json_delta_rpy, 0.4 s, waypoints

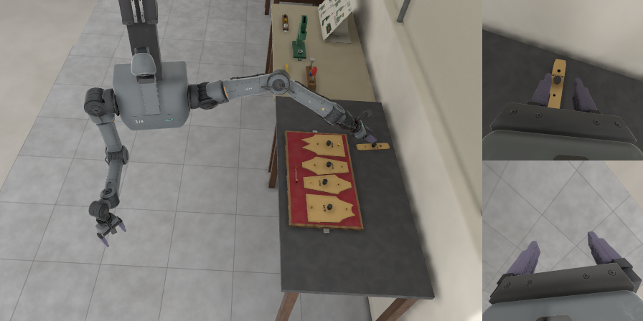R 446 -240 557, 12 15 -98, 68 -74 -3, 94. L 224 1031 894, 1 80 -60, 100 -2 0, 42. Base. Camera 1455 141 2315, -62 13 -77, 14 99 5

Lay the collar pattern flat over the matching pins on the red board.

{"right": {"position": {"x": 0.3, "y": -0.4, "z": 1.0}, "rotation": {"roll": -0.1, "pitch": 0.0, "yaw": 0.0}}, "left": {"position": {"x": -7.9, "y": 19.1, "z": -8.9}, "rotation": {"roll": 1.1, "pitch": -0.3, "yaw": -4.1}}, "base": {"forward": 0.1, "left": 0.0, "turn_left": 0.0}}
